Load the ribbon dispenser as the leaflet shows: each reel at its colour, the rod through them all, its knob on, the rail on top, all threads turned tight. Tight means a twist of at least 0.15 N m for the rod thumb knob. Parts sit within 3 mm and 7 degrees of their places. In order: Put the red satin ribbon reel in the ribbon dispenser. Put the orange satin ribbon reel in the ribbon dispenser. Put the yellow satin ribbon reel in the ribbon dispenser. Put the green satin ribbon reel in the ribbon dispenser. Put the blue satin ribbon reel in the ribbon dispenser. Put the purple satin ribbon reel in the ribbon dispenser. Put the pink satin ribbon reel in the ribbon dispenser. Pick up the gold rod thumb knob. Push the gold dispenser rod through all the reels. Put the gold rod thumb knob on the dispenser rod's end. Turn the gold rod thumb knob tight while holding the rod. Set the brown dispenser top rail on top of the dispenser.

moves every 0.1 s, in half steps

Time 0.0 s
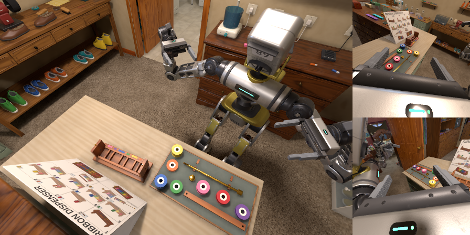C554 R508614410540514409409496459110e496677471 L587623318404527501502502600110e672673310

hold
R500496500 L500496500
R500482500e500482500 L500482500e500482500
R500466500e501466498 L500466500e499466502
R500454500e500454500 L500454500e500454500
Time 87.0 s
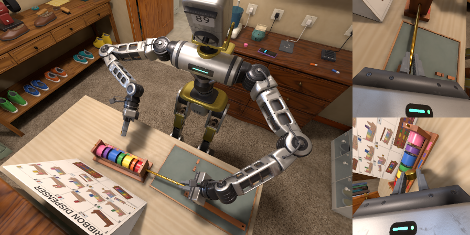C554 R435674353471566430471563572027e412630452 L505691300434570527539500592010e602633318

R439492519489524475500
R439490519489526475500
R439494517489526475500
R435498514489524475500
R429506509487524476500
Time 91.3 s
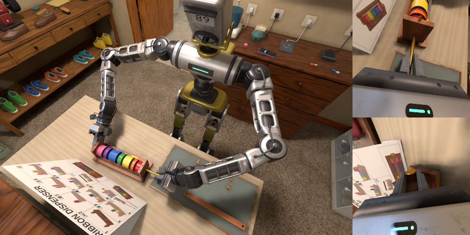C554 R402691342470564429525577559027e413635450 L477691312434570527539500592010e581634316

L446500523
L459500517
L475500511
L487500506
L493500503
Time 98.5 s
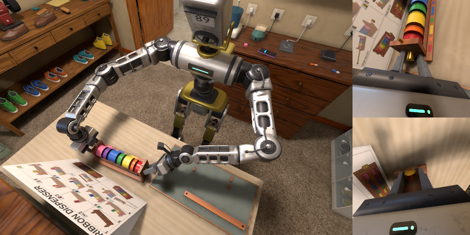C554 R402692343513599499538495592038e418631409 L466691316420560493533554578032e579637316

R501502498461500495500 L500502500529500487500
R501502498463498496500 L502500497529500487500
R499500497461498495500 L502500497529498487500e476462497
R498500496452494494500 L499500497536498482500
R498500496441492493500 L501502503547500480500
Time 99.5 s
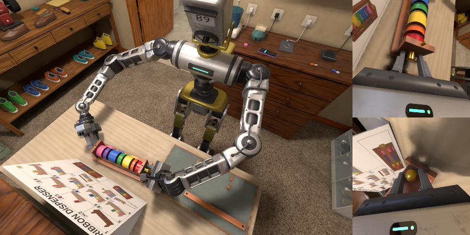C554 R401691342533550420524578558038e415644447 L466691316444567549537467587032e562635319

R496496500447478503500 L502500501544500482500
R499498502462484505500 L502500501529500487500
R500498500479492504500 L500500500514500492500
R500500500
hold
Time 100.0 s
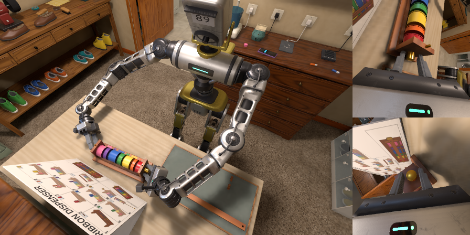C554 R400691342540531414517590540038e420653445 L467690316449561561534449579032e550638325

hold
R503502499513498494480 L501502498481500507480
R503502499525498489500 L501502498465500516500
R502502501531500488500 L500500500458500519500
R502502501537500485500 L499500497447500522500
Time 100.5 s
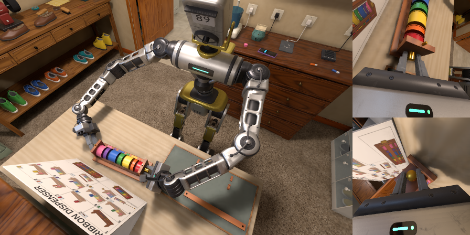C554 R401691342543542420524580555026e418650443 L467691316442569544537475589021e561636319

R501504503547500480500 L499502497434500528500
R501504503552500480500 L499500497427500531500
R501502503540500484500 L500500500445502525500
R501502503525500489500 L502500501467502515500
R499502502518500494500 L500500500476502509500
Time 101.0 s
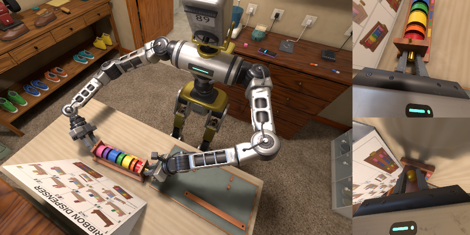C554 R401691343551560438534552579026e415643434 L466691315427568509537528589021e573627315

R499502502516500493500 L500500500479502508500
R499502502516500493500 L502500501479502508500
R499502502515500495500 L501500505479502508500
R502502501515500495500 L500500504479502508500
R502502501516500493500 L501500503478502510500
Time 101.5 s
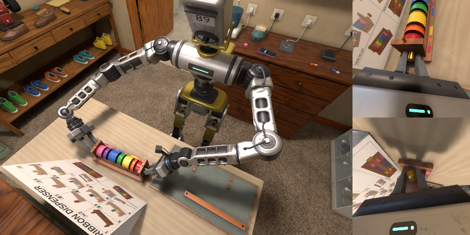C554 R401692343555565447536538585026e415642428 L466691316422562496534548581021e575627315

R502502501516500493500 L501498503478502510500e529568510
R501502503519500493500 L499500502472502511500
R501502503525500489500 L499500502465502516500
R501502503522500490500 L499498502468500514500
L500498500484500507500
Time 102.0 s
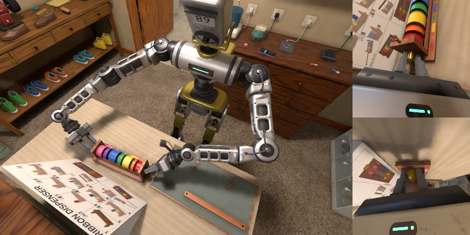C554 R401692343560569460538520590026e417639417 L466691316416550481527570566021e582646319

R500502500503500499500
hold
hold
R500502500490500505511 L499500502516502493511
R500502500477500512500 L501500503533502487500
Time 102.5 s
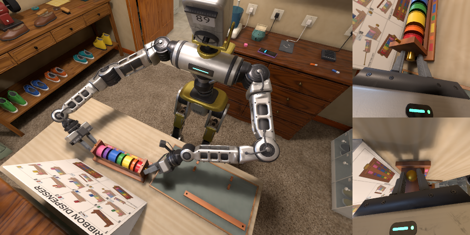C554 R401692343558569457538525589037e417639418 L466691316417554486530564571032e582644319

R499502497471500513500 L499500502541500483500
R499496497472500511500 L501502503538500483500
R499496497476500509500 L501502498530500485500
R498498499481500507500 L502502497526500488500
R498500499484500507500 L500500496525500489500
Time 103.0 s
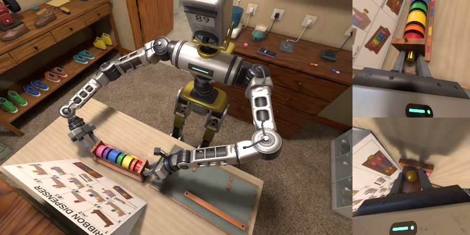C554 R401692343552563442534547582037e415642430 L467691315425566504536536586032e573624315

R501498498482500506500 L500500500525500489500
R500498500482500506500 L500500504525500489500
R498498499484500507500 L501500503525500489500
R498500499484500507500 L500500500525500489500
R498500499481500507500 L500500500524500491500
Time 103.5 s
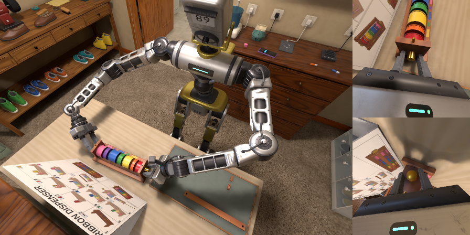C554 R401691343549557434531559574037e415644436 L467691316431570518538514591032e572629315

R500500500475500511500 L499500502533500485500
R501500498466500514500 L500502500551500477500
R499498497456500518500 L500502500562500475500
R498498499456500518500 L501500503559500475500
R500498500463502515500 L501498503551500477500
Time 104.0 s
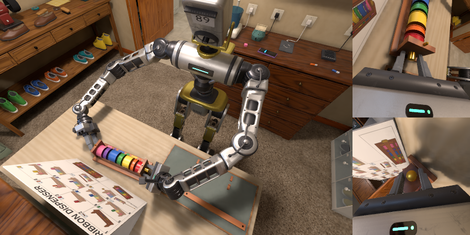C554 R401691342542539418521584551037e418650444 L467691316444566550537466586032e559636320

R500498500475502511500 L502498501537500485500
R500500500488500504500 L500500500519500493500
hold
hold
hold
hold
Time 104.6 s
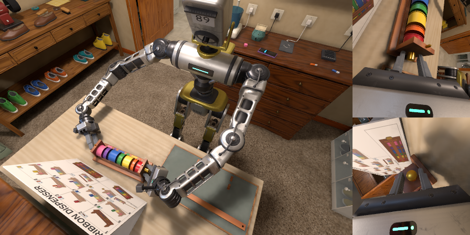C554 R401691342540531414517590540037e419653445 L466691316449561561534449579032e550638325

hold
R501502498 L501500498
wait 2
R503502499512500496481 L501502498481500507480
R503504499525500489500 L501502498463500515500
R502504501531500488500 L501500498456500518500
R501504503537500485500 L499502497449500523500
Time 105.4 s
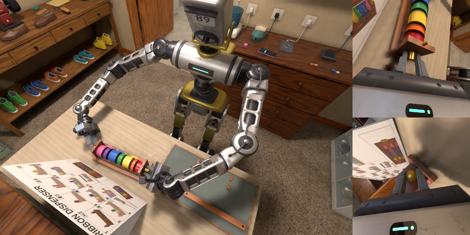C554 R401691342542539418522584550027e418650444 L467691316445567550536466587021e561635319

R499504502546500481500 L499502497434500528500
R501504503550500479500 L499502497427500531500
R501504503540500484500 L501500498446502523500
R500502500525500489500 L500500500468502514500
R499502502516500493500 L500500500476502509500
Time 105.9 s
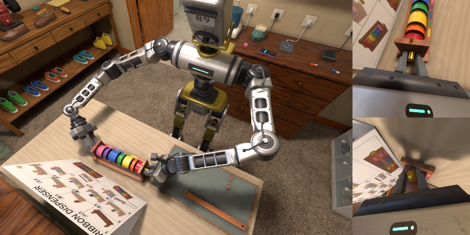C554 R401692343550560437533554578027e415643434 L466691315428568511537525589021e573627315

R499502502515500495500 L500502500479502508500
R499502502516500493500 L500502500479502508500
R500502500516500493500 L501502503480502506500
R500502500515500495500 L501502503480502506500
R500502500515500495500 L501500503479502508500
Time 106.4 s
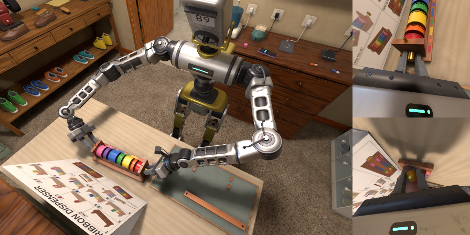C554 R401692343554565446536540584027e415642428 L466691315423563498535545582021e574625315

R500502500515500495500 L501500503478502510500
R500502500516500493500 L501500503477502512500e529570513
R499502502521500492500 L499500502468502514500
R499502502524500491500 L500500500466500514500
R502502501516500493500 L500500500478500510500
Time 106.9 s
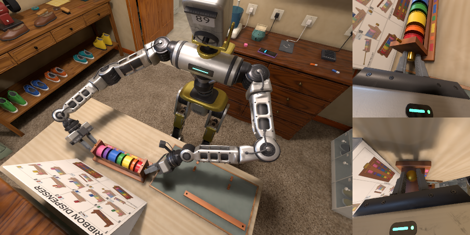C554 R401692343559569458538522590027e417639418 L466691316416552483528568568021e582645319

hold
R500502500
hold
hold
R500502500488500504511 L500500500516502493511
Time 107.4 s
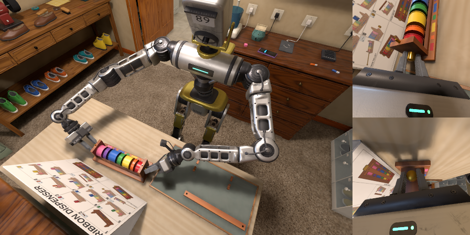C554 R401692343560569460538519590027e418639416 L466691316415550481527571565021e583646320

R500502500478500510500 L501502503533502485500
R498502499471500513500 L501502503539500482500
R499498497472500511500 L501500503538500483500
R499498497478500510500 L501500498532500486500
R499498497481500507500 L500498496525500489500
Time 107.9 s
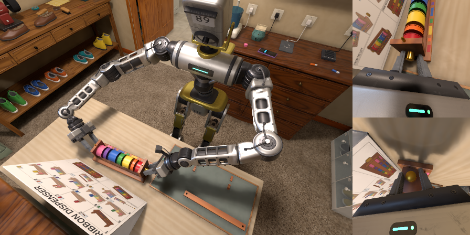C554 R401692343554565446535540584038e415642429 L467691316423563498535545582032e575626315

R498498499484500507500 L500500496522498490500
R500498500484500507500 L500500500522498490500
R501498498484500507500 L500500504525500489500
R500500500482500506500 L501500503525502489500
R500500500482500506500 L502500501524502491500
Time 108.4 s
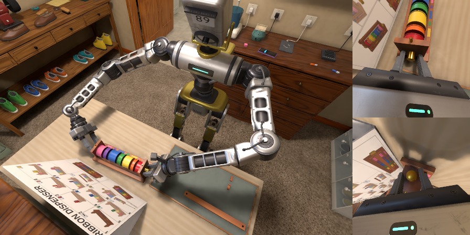C554 R401692343550558436532556576038e415644435 L467691315430570514538521590032e572627315

R498500499484500507500 L499500502522500490500
R499498497481500507500 L499500502528500489500
R501500498469500512500 L500502500544500482500
R499498497459500517500 L501502498558500474500
R498498499456500518500 L499500502563500473500
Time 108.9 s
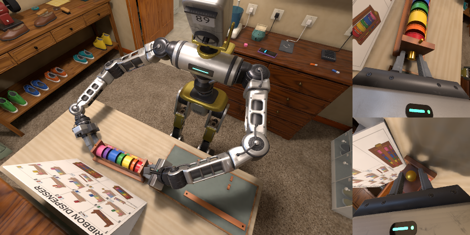C554 R401691342544546423525576560038e417648442 L467691315440570539538482591032e565634318

R497498501460500516500 L500498504556500478500
R500500500468500514500 L501500503544500482500
R501500498481502507500 L501500498525500489500
hold
R502502497500500500500
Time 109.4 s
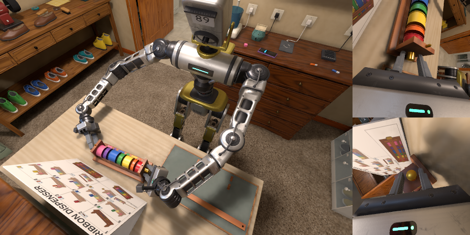C554 R401691343540531413517590540038e419653446 L467690316449560561534449579032e550638325

hold
R502502497503500499480 L501500498496500500480
R502504497513498494500 L499502497481500507500
R504504498523498488500 L499502497466500514500
R503504499529500487500 L500502500459500517500
